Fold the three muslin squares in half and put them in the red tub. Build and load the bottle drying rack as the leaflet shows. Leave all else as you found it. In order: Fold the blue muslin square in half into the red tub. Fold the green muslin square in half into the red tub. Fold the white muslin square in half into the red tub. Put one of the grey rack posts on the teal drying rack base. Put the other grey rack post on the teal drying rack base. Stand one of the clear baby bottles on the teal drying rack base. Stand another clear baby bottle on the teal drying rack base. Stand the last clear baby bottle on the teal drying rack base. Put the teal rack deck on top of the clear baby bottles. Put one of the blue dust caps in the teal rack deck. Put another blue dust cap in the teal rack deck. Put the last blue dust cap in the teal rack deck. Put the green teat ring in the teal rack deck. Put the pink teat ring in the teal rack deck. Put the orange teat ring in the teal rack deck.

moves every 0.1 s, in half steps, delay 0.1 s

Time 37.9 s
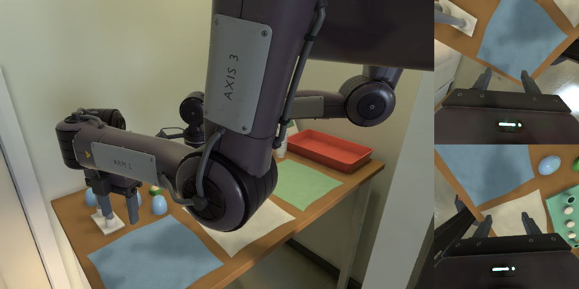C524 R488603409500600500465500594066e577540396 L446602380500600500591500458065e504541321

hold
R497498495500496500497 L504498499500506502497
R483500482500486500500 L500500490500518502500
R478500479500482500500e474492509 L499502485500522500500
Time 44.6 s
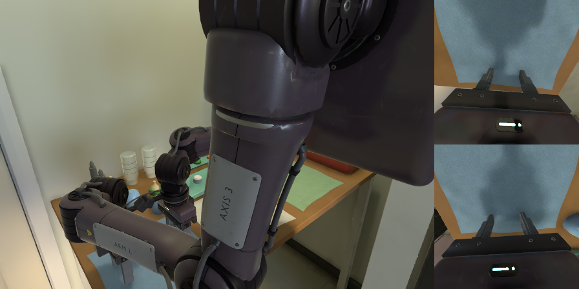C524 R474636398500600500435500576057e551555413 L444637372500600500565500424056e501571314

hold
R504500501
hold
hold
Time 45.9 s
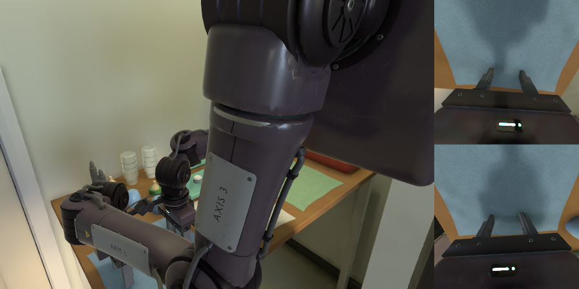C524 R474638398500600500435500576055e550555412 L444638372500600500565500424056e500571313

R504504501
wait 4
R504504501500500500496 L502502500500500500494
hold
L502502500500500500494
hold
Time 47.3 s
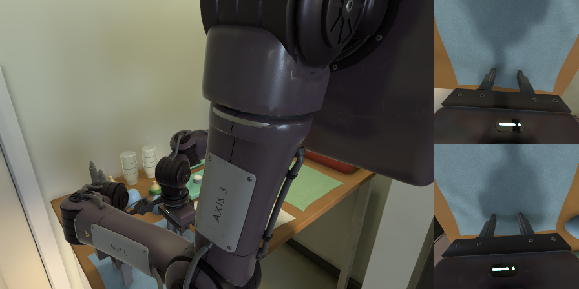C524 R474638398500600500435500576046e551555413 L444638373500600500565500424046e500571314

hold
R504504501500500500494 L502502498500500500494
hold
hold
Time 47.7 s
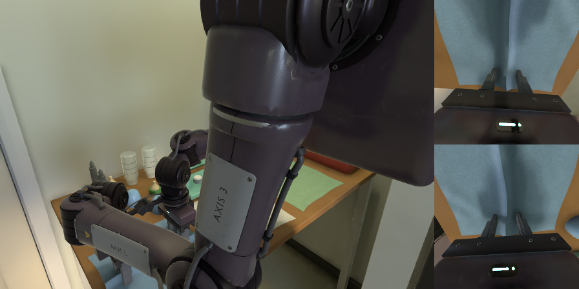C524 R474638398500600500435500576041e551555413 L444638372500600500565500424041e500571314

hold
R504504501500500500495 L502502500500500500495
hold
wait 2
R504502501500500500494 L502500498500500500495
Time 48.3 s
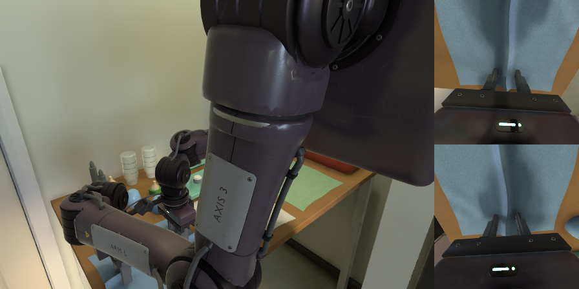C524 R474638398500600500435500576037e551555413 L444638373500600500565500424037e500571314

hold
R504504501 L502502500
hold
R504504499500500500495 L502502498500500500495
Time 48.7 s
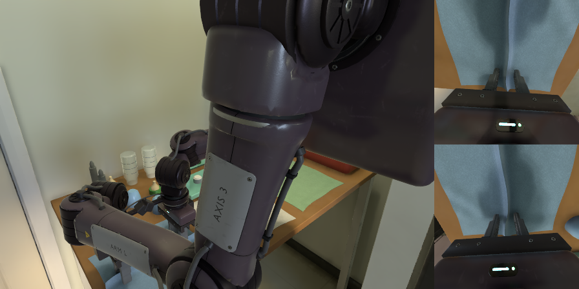C524 R474638398500600500435500576032e551555413 L444638372500600500565500424032e500571314

hold
hold
hold
R504504501500500500494 L502502500500500500494
hold
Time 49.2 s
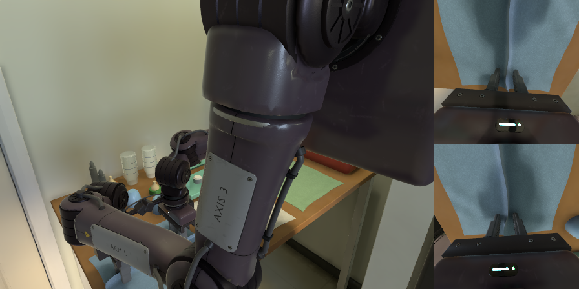C524 R474638398500600500435500576023e551555413 L444638372500600500565500424023e500571314

hold
R504502501
R504502501500500498495 L502504498500500500495
R504504501
L502502498
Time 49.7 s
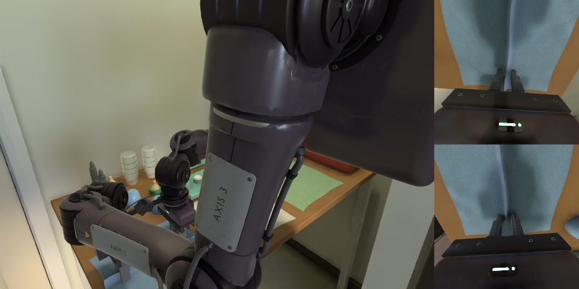C524 R474638398500600500435500576018e550554412 L444638373500600500565500424019e500571314

hold
R506504501500500500494 L502502500500500500495
hold
hold
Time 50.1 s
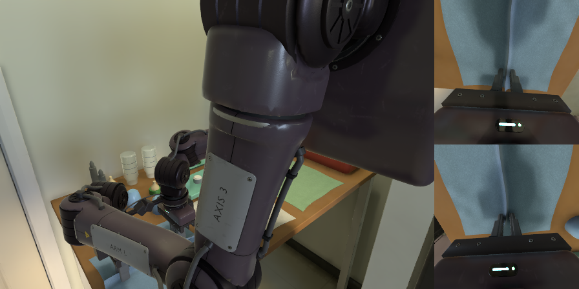C524 R474638398500600500435500576013e550555412 L444638373500600500565500424014e500571314

hold
R506506501500500500496 L502504498500500502495
hold
R506504501
hold
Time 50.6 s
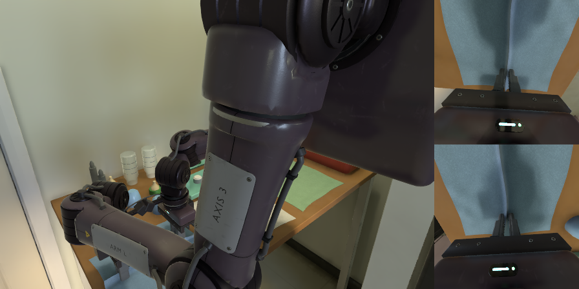C524 R474638398500600500435500576009e550555412 L444638372499600500565501424009e500571313

R504504501500500500497 L504502499498500500497
L504504499
R504506501500500500503 L502504500500500500505
R504504501
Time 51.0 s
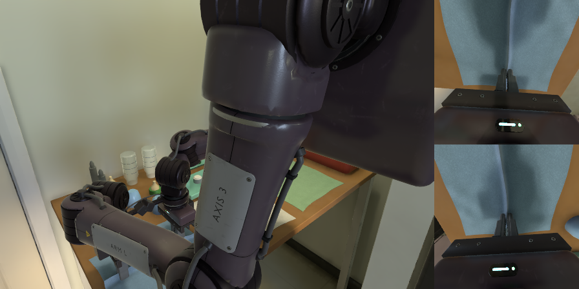C524 R474638398500600500435500576004e551555412 L444638372500600500565500424003e500571313

R504504501500500500495 L502504500500500500495
hold
hold
hold
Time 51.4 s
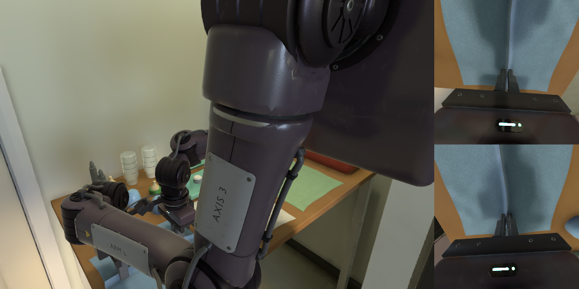C524 R474638398500600500435500576002e551555413 L444638373500600500565500424002e500571313

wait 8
R504500501 L504500499
R504490501e498484500 L504490499e496486499
R504474501e496466499 L502472498e494468499
R504458501e496456499 L502456498e497458504
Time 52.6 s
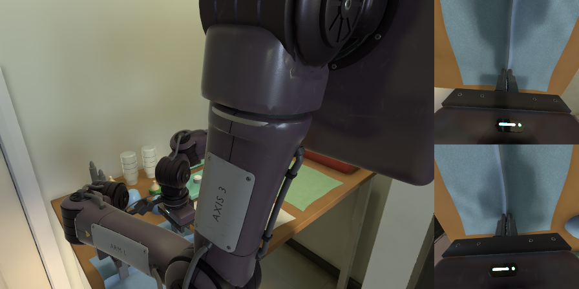C524 R474636398500600500435500576002e551552413 L444636373500600500565500424002e500568313

R506448499e498456500 L504446499e502460511
R504448499e496458497 L504448499e502460511
R504456501e495456497 L502456500e497460505
R502462500e494456499 L502462500e493458503
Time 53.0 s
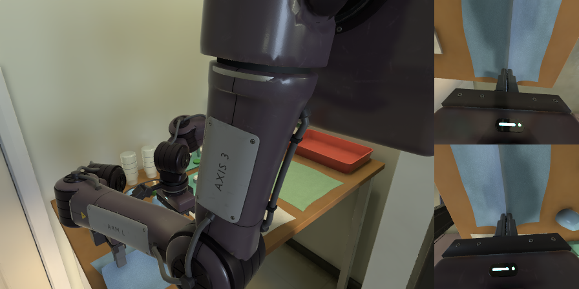C524 R474626398500600500436500576002e551543413 L445625372500600500565500424002e501559314

R502460500e494458499 L502460500e493460503
R504460499e496458499 L502460500e495460503
R504460499e496458497 L502460500e495460503
R504460501e496458497 L504460501e493460503
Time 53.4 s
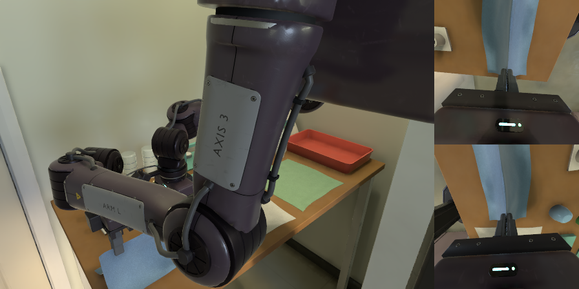C524 R474617398500600500435500576002e551534413 L444617372500600500565500424002e501550314

R504460501e494458499 L502460500e494460501
R504468499e494456499 L502466498e491460496
R502480500e493464496 L502480498e486464491
R502492500
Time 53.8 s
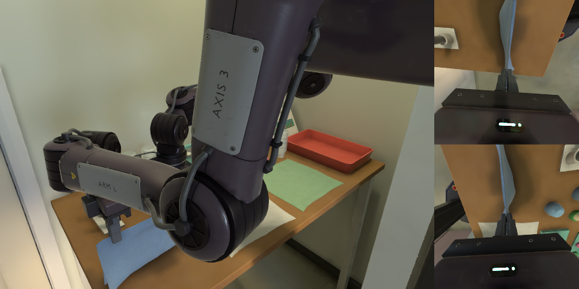C524 R474609398500600500435500576002e551526413 L444609373500600500565500424002e500541313

R502498498500500500500
hold
hold
hold
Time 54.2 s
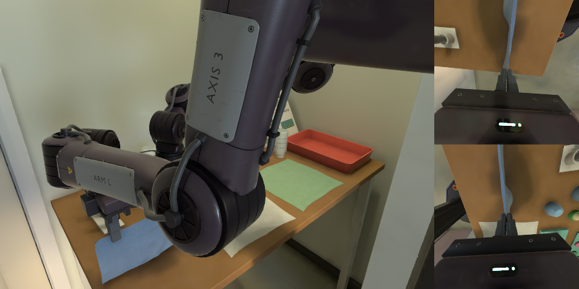C524 R474609398500600500435500576002e551525412 L444609372500600500565500424002e500541313

hold
R504498501
hold
hold
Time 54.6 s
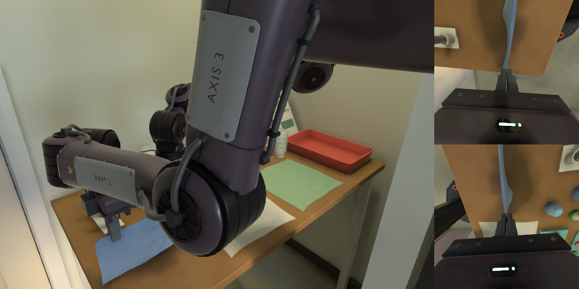C524 R474609398500600500435500576002e551526412 L444609372500600500565500424002e500541313

hold
hold
hold
hold
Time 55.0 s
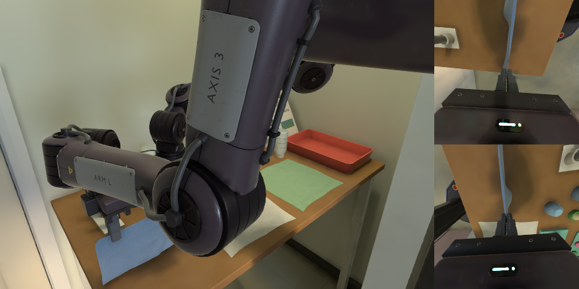C524 R474609398500600500435500576002e551526412 L444609372500600500565500424002e500541313

R506496501502500500500 L506496501502502500500
R510494502504500503500 L507494504
R515494505505502503500 L513492507505502503500
R521492508507504506500 L516490511507502506500
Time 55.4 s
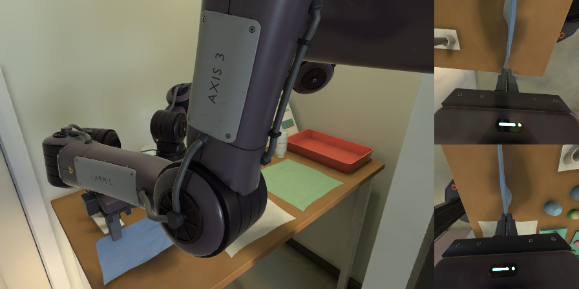C524 R475609398499600502436498576002e553527413 L445609373500600501564501424002e501541312

R524488511509504508500 L520488514509504508500
R530488514511504508500 L525486517512506509500
R534486515514506509500 L529486520514506511500
R536484516516506511500 L530484523516506511500
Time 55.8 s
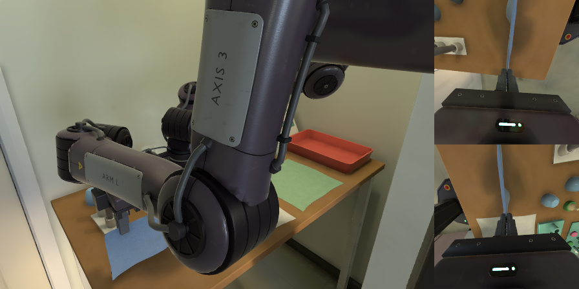C524 R480606401493599510439488578002e563531417 L450606377494599509561511422002e502541303

R537482518516506511500 L532482523518506512500
R537482518516506511500 L534482525518506512500
R537482518516506511500 L534482525516508511500
R537482518516506511500 L532480525516508511500
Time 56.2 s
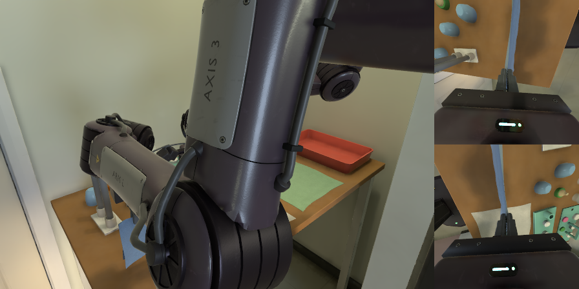C524 R488603405485596523444473578002e574533424 L456603382485596522556527421002e500537291

R537482518516506511500 L532480525516506511500
R537482518516506511500 L532482523516506511500
R536484516514506509500 L530482523516506511500
R530486512512506509500 L527484520514506509500
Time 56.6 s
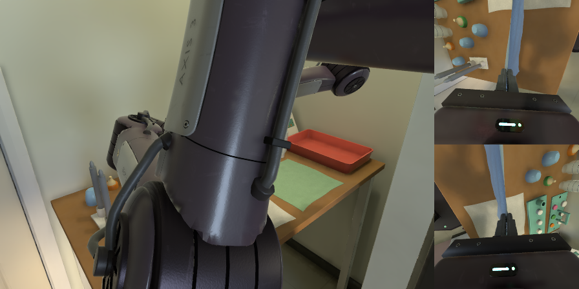C524 R496599409478591535451459577002e581531432 L463599388479591534549540423002e495533283

R524488511511504508500 L521488515511506506500
R518490510507504506500 L518490512509504506500
R515494507505502503500 L512492509
R510496502504502503500 L509494504504502503500
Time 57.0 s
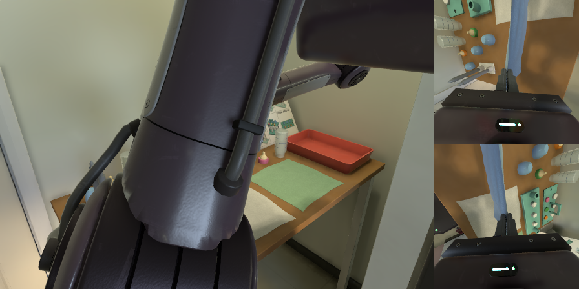C524 R501597411475587542455451575002e583528436 L467596391476587542544549425002e492530280

R506496501
hold
hold
hold
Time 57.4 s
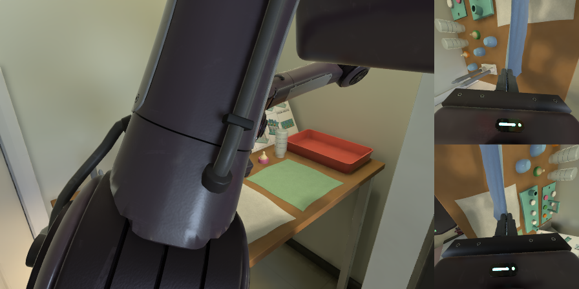C524 R501596411475587543456450575002e583528437 L468596391476587543543550425002e492530280

hold
hold
hold
hold
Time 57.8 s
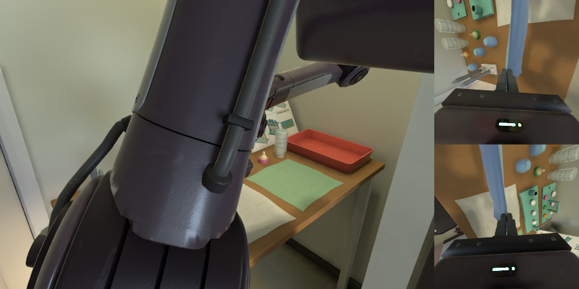C524 R501596411475587543456450575002e583528437 L468596391476587543543550425002e492530280

hold
B501501496
B502502490
B503503482
B504504474
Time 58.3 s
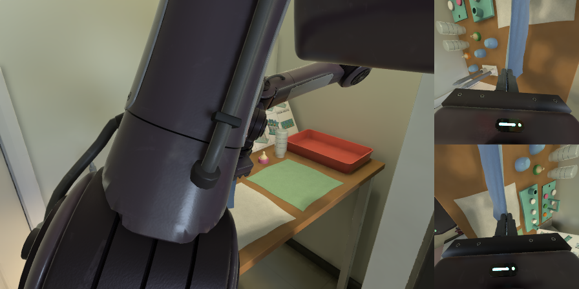C524 R503596413476587544458450576002e585528436 L468596394477587544541550424002e489530282

B505505466
B507506459
B508507453
B509508447
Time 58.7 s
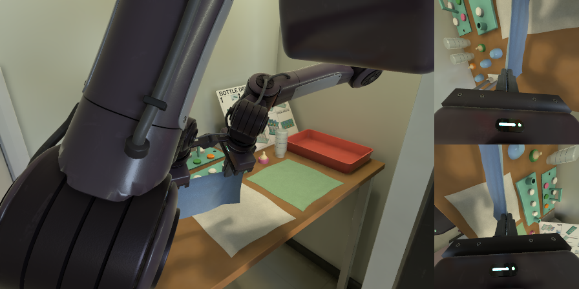C524 R507596420481587546467450580002e590528434 L471596404482587546533550420002e482530289

B510509441
B511510436
B511510432
B512511428
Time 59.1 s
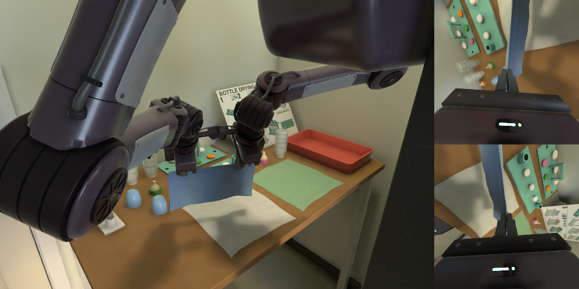C524 R518596431491587549485450585002e604528427 L480596424492587549515550415002e464530311

B513511424
B513512422
B513512420
B514512420
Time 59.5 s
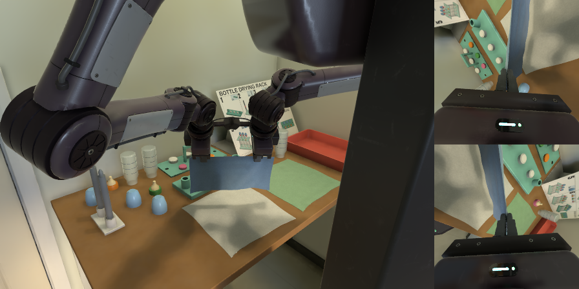C524 R531596440502587550503450587002e613528420 L492596442503587550497550413002e454530331

B514512420
B514512420
B513511421
B513511424
